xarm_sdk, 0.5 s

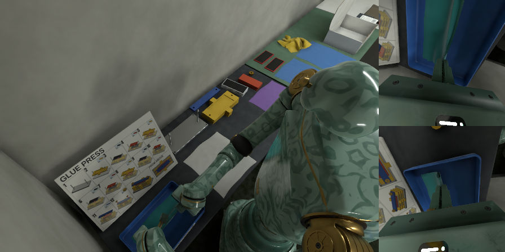R 419 80 63, 25 -13 -96, -84 47 -28, 3. L 509 240 62, 23 -14 -96, -84 47 -27, 3. Base. Camera 328 375 992, 12 -59 -80, -98 -20 0
right.set_servo_cartesian([418.9, 79.7, 63.2, -163.6, 0.2, -119.2])
right.set_gripper_position(22)
left.set_servo_cartesian([508.6, 239.8, 62.4, -164.3, -0.4, -119.3])
left.set_gripper_position(22)
base.move(0.0, 0.0, 0.0)

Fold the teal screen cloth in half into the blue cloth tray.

right.set_servo_cartesian([395.9, 91.3, 35.7, -156.8, -0.1, -119.1])
right.set_gripper_position(0)
left.set_servo_cartesian([485.8, 251.7, 35.1, -157.3, -0.2, -119.3])
left.set_gripper_position(0)
base.move(0.0, 0.1, 0.0)
